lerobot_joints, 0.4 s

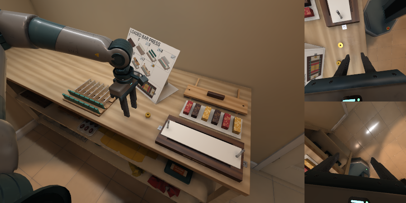R joints 97 85 -92 121 -87 94 -83, 432 -491 126, 0 0 -100, -87 -49 0, 128. L joints 111 48 -114 126 -84 75 -26, 485 229 104, 0 -1 -100, -98 18 0, 45. Torso joints 696. Base. Camera 132 22 563, 67 20 -72, 29 -96 0
{"right_j1.pos": 97.0, "right_j2.pos": 85.2, "right_j3.pos": -91.5, "right_j4.pos": 121.4, "right_j5.pos": -86.5, "right_j6.pos": 94.1, "right_j7.pos": -83.0, "right_grip.pos": 100, "left_j1.pos": 110.8, "left_j2.pos": 47.9, "left_j3.pos": -114.3, "left_j4.pos": 126.3, "left_j5.pos": -83.7, "left_j6.pos": 74.6, "left_j7.pos": -26.0, "left_grip.pos": 35, "t1.pos": 695.8, "forward.pos": 0.0, "left.pos": 0.0, "turn_left.pos": 0.0}

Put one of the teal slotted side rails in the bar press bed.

{"right_j1.pos": 97.0, "right_j2.pos": 85.1, "right_j3.pos": -91.5, "right_j4.pos": 121.3, "right_j5.pos": -86.6, "right_j6.pos": 94.2, "right_j7.pos": -83.0, "right_grip.pos": 100, "left_j1.pos": 114.4, "left_j2.pos": 65.5, "left_j3.pos": -117.2, "left_j4.pos": 120.4, "left_j5.pos": -83.8, "left_j6.pos": 81.1, "left_j7.pos": -48.6, "left_grip.pos": 27, "t1.pos": 695.6, "forward.pos": 0.0, "left.pos": 0.0, "turn_left.pos": 0.0}
